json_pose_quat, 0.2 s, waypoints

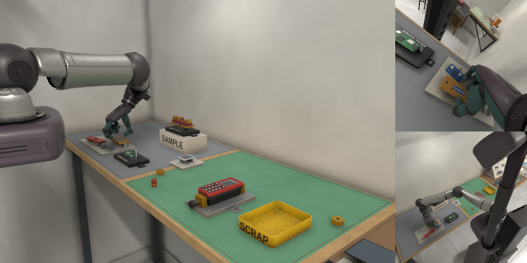R 377 442 32, 0 0 -100, -98 -18 0, 29, tips 16 17 107, 16 78 108, 6 43 74, -10 41 66, -21 39 59. Base. Camera 114 -811 379, 42 87 -25, 90 -44 -1
{"arm": {"position": [0.377, 0.442, 0.032], "rotation": [0.002, 0.768, -0.640, 0.000], "gripper": 0.029, "thumb": [0.016, 0.017, 0.107], "index": [0.016, 0.078, 0.108], "middle": [0.006, 0.043, 0.074], "ring": [-0.010, 0.041, 0.066], "little": [-0.021, 0.039, 0.059]}, "base": [0.000, 0.000, 0.000]}

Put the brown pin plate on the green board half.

{"arm": {"position": [0.377, 0.442, 0.018], "thumb": [0.015, 0.017, 0.107], "ring": [-0.010, 0.041, 0.065]}}
